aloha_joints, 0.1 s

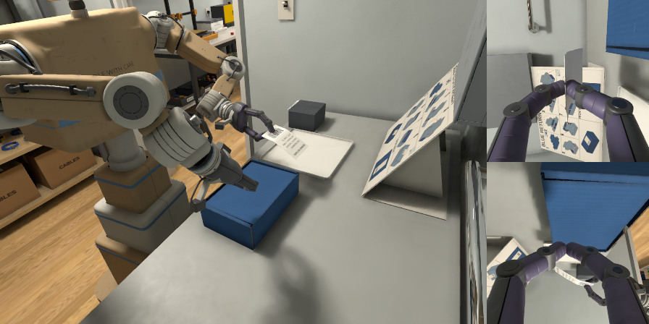R joints 100 27 -107 60 -50 38 -34, 547 -157 155, 10 61 -79, -99 16 0, 0, tips 0 -9 145, 0 4 146. L joints 55 26 -105 109 66 -49 32, 517 80 160, 94 -30 -14, -14 2 -99, 0, tips 0 4 145, 0 -7 146. Torso joints 462. Base. Camera 780 -576 525, -40 74 -54, 90 43 -8
[0.960, 0.450, -1.832, 1.908, 1.158, -0.848, 0.566, 0.00, 0.000, 0.004, 0.145, 0.000, -0.007, 0.146, 1.737, 0.469, -1.866, 1.048, -0.868, 0.662, -0.586, 0.00, 0.000, -0.009, 0.145, 0.000, 0.004, 0.146, 0.462, 0.000, 0.000, 0.000]

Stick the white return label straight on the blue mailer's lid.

[0.916, 0.236, -1.820, 1.759, 1.237, -0.884, 0.473, 0.00, 0.000, -0.020, 0.130, 0.000, 0.027, 0.122, 1.732, 0.434, -1.875, 0.999, -0.866, 0.677, -0.586, 0.00, 0.000, -0.007, 0.144, 0.000, 0.000, 0.145, 0.462, 0.000, 0.000, 0.000]
